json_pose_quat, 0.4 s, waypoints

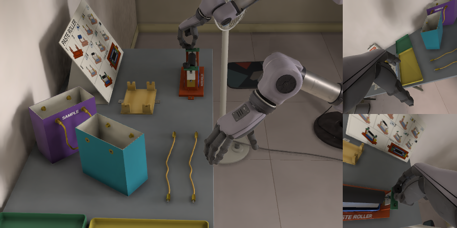R 313 -556 127, -1 0 -100, 79 -61 -1, 16, tips 14 32 124, 22 65 126, 5 60 124, -12 43 56, -28 40 51. L 399 319 286, 0 0 -100, -100 0 0, 96, tips 15 12 123, 26 -105 124, 5 -106 125, -16 -106 122, -40 -102 103. Base. Camera 697 1205 1041, -14 -81 -57, -98 19 -3
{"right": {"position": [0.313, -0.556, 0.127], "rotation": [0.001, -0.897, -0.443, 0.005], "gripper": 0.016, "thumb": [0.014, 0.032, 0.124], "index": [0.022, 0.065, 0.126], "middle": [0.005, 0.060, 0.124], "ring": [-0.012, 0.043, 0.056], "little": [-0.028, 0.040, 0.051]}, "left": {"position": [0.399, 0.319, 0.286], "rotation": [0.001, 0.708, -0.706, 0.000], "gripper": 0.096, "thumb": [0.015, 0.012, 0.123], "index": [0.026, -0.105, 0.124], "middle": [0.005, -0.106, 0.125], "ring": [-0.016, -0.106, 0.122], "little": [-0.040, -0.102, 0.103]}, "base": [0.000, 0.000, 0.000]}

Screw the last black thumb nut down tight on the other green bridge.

{"right": {"position": [0.317, -0.554, 0.127], "rotation": [-0.001, -0.999, -0.040, 0.001], "gripper": 0.000, "thumb": [0.022, 0.052, 0.117], "index": [0.021, 0.050, 0.121], "middle": [0.005, 0.056, 0.122], "ring": [-0.012, 0.042, 0.057], "little": [-0.028, 0.041, 0.051]}, "left": {"position": [0.400, 0.320, 0.287]}}
